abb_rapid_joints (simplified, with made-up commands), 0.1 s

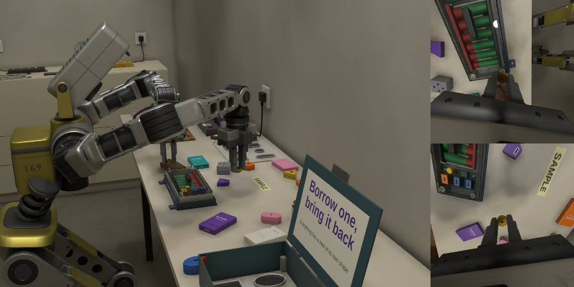R joints 123 38 -115 81 -65 91 -77, 500 -229 913, 0 0 -100, 91 42 0, 20. L joints 108 17 -89 107 109 -91 158, 339 0 878, 0 0 -100, -92 40 0, 20. Torso joints 230. Base. Camera 75 -1560 1430, 25 92 -30, 96 -27 -3
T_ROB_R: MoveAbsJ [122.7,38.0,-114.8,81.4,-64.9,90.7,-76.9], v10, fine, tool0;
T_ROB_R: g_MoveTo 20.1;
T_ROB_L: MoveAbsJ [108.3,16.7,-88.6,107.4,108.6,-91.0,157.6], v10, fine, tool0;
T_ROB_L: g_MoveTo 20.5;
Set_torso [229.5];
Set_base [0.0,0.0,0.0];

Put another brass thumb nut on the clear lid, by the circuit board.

T_ROB_R: MoveAbsJ [122.5,41.0,-112.0,88.0,-66.3,91.4,-97.3], v300, fine, tool0;
T_ROB_R: g_MoveTo 0.0;
T_ROB_L: MoveAbsJ [108.3,16.7,-88.5,107.4,108.7,-91.0,157.6], v10, fine, tool0;
T_ROB_L: g_MoveTo 0.2;
